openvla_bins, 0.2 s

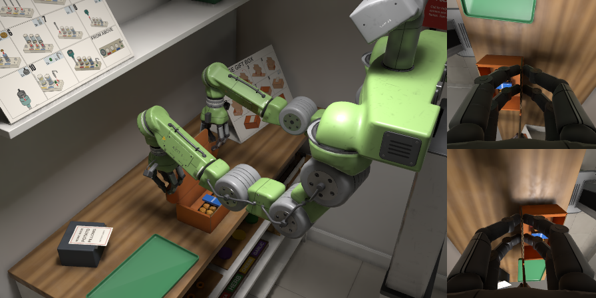R -34 -15 1671, -3 89 45, 86 25 -44, 0, tips 19 -6 146, 18 8 146, -18 8 146, -18 -6 146. L -166 116 1482, 11 76 65, -87 -25 43, 0, tips 19 7 146, 18 -7 146, -18 -7 146, -18 7 146. Base. Camera 1961, 0 -82 -57

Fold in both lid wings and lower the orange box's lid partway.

131 130 126 130 152 146 0 128 128 128 128 128 128 128 128 128 128 128 128 133 129 126 128 101 111 0 128 128 128 128 128 128 128 128 128 128 128 128 128 128 128
